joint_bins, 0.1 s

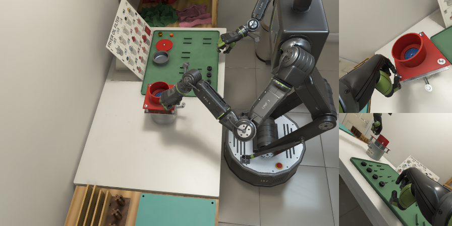R joints -3 75 -62 126 -79 -34 125, 316 -204 825, 49 29 -82, 71 41 57, 11, tips 17 29 106, 17 66 108, 7 43 74, -9 41 66, -21 39 59. L joints 37 37 -32 106 26 -89 43, 537 244 924, -1 0 -100, -99 -17 1, 3, tips 18 -33 107, 18 -58 108, 7 -43 71, -10 -40 63, -22 -39 57. Torso joints 446. Base. Camera 331 1073 2087, 15 -56 -82, -99 -12 -9

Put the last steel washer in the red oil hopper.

128 128 128 128 128 128 128 29 128 128 128 128 128 128 128 128 128 128 128 128 128 128 128 128 128 128 128 127 129 128 0 128 128 128 128 128 128 128 128 128 128 128 128 128 128 128 128 128 128 128
